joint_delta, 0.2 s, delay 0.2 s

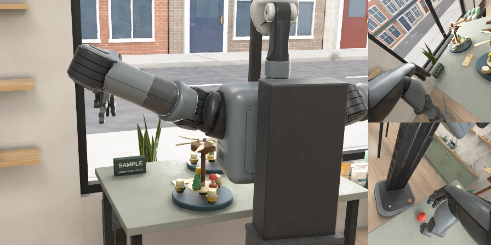R joints 57 79 -76 122 118 -61 -84, 389 -180 51, 1 0 -100, -57 82 0, 53, tips 17 14 124, 27 84 125, 6 84 125, -13 40 67. L joints 68 130 -67 125 118 -47 -4, 457 439 312, 0 -1 -100, -96 27 0, 96, tips 17 10 123, 29 -103 124, 6 -103 124, -13 -40 66. Torso joints 675. Base. Camera -1096 447 670, 96 -17 -24, -17 -98 1

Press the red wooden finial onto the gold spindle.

R500500500500500500500481t500509499i499487499m500486499r500500497 Lt500500500i500500500m500500500r500499499 B500500500
